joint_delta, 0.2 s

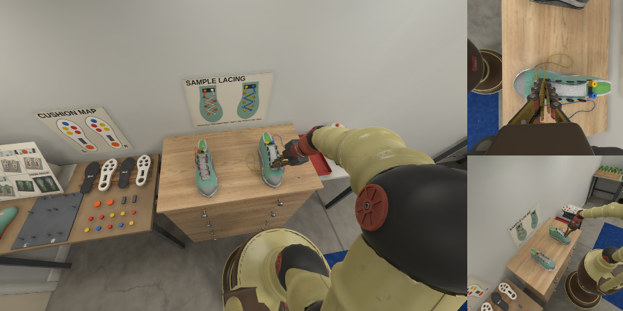R joints 25 -29 55 106 31 43 -142, 438 -77 1056, 28 26 -92, 95 5 30, 2. Torso joints 250. Camera 42 187 1731, 57 -9 -82, -16 -99 0

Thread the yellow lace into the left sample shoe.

R503501500498500501497498
